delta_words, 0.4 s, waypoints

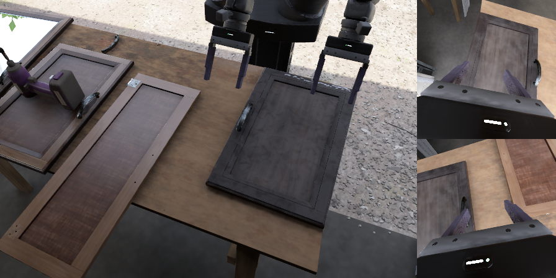R 13 671 732, -24 80 -54, -92 -1 40, 89. L 305 652 640, -24 80 -54, -92 -1 40, 89. Camera 793, -4 79 61, 100 4 0

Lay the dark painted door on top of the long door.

R right 29 down 15 near 32 tipnear 7 tipleft 3 close 5 L right 15 down 24 near 20 tipnear 7 cw 1 tipleft 3 close 8
